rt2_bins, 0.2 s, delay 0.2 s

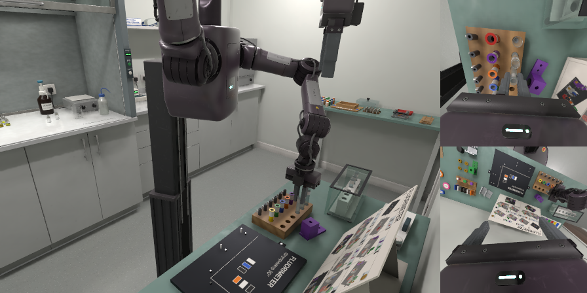R 391 -268 586, 0 0 -100, 0 100 0, 110. L 394 24 94, 0 0 -100, 90 -43 0, 15. Base. Camera 348 -857 639, -26 89 -38, 96 29 2

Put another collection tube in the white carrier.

0 128 128 128 128 128 128 0 128 128 134 128 128 128 230 128 128 128
